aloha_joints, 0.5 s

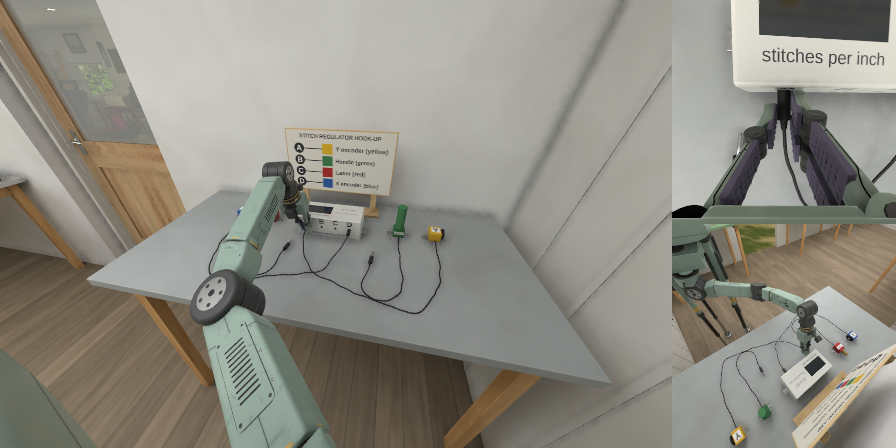R joints -71 86 64 58 100 89 -1, 781 460 58, 37 -3 -93, 27 -95 14, 13. Torso joints 617. Base. Camera 235 42 516, 74 39 -55, 47 -88 0
[-1.241, 1.501, 1.114, 1.006, 1.751, 1.553, -0.018, 0.11, 0.617, 0.000, 0.000, 0.000]

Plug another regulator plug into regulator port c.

[-1.244, 1.500, 1.110, 1.009, 1.746, 1.554, -0.020, 0.22, 0.617, 0.000, 0.000, 0.000]
